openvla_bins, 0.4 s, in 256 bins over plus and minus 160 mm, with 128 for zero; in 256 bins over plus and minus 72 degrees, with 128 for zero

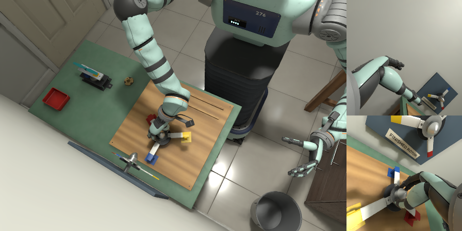R -46 70 857, 12 36 93, -86 50 -9, 28, tips 12 19 104, 21 59 105, 5 59 105. L 338 116 660, -100 -1 0, 1 -88 48, 81, tips 13 10 103, 18 -89 104, 3 -89 105. Base. Camera 867, -11 -37 -92

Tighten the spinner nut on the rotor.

129 129 128 118 98 53 88 128 128 128 128 128 128 128 128 128 127 128 128 128 128 128 255 128 128 128 128 128 128 128 128 128 128 128 128
